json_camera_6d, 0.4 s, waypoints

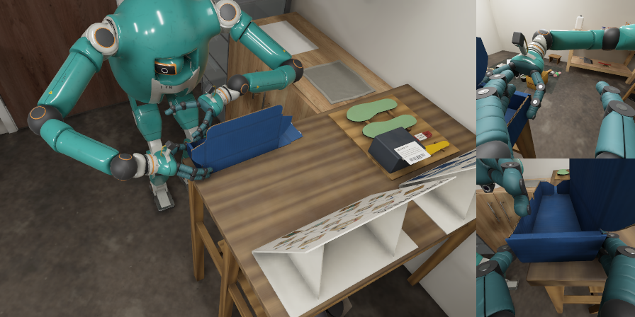R -125 2 1105, 79 -9 61, 50 67 -55, 105, tips 0 -61 146, 12 61 147, -12 61 147. L -172 -109 1109, -74 58 -35, -68 -60 43, 123, tips 0 71 146, 12 -69 147, -12 -69 147. Base. Camera 1716, 7 -66 -74
{"right": {"position": [-0.125, 0.002, 1.105], "rotation": [0.355, -0.738, -0.574, 0.501, 0.669, -0.550], "gripper": 0.105, "thumb": [0.000, -0.061, 0.146], "index": [0.012, 0.061, 0.147], "middle": [-0.012, 0.061, 0.147]}, "left": {"position": [-0.172, -0.109, 1.109], "rotation": [-0.044, -0.551, -0.833, -0.676, -0.598, 0.431], "gripper": 0.123, "thumb": [0.000, 0.071, 0.146], "index": [0.012, -0.069, 0.147], "middle": [-0.012, -0.069, 0.147]}, "base": [0.000, 0.000, 0.000]}

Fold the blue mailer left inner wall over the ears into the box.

{"right": {"position": [-0.165, 0.009, 1.083], "rotation": [0.357, -0.737, -0.574, 0.501, 0.669, -0.549], "gripper": 0.115, "thumb": [0.000, -0.068, 0.146], "index": [0.012, 0.068, 0.147], "middle": [-0.012, 0.068, 0.147]}, "left": {"position": [-0.105, -0.158, 1.134], "rotation": [-0.135, -0.531, -0.837, -0.669, -0.574, 0.472], "gripper": 0.093, "thumb": [0.000, 0.057, 0.146], "index": [0.012, -0.052, 0.147], "middle": [-0.012, -0.050, 0.147]}, "base": [0.000, 0.000, -0.001]}
